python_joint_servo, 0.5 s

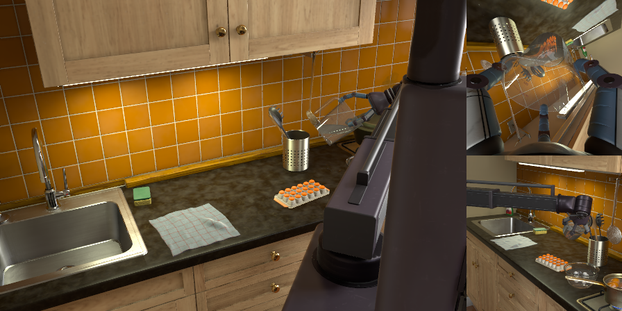R joints 94 238 269 60 -103 -135, 195 -904 295, 85 17 -49, 26 68 69, 112, tips 0 -63 147, 55 30 147, -58 33 148. Torso joints 847. Camera -28 785 900, 35 -84 -42, -93 -37 -4
arm.servo_j([1.639, 0.238, 0.269, 1.040, -1.799, -2.361])
arm.gripper.move(0.112)
arm.move_thumb(0.000, -0.063, 0.147)
arm.move_index(0.055, 0.030, 0.147)
arm.move_middle(-0.058, 0.033, 0.148)
torso.move(0.847)

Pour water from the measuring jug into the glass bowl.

arm.servo_j([1.640, 0.239, 0.269, 1.045, -1.801, -2.360])
arm.gripper.move(0.098)
arm.move_thumb(0.001, -0.036, 0.146)
arm.move_index(0.017, 0.009, 0.141)
arm.move_middle(-0.027, 0.010, 0.147)
torso.move(0.828)
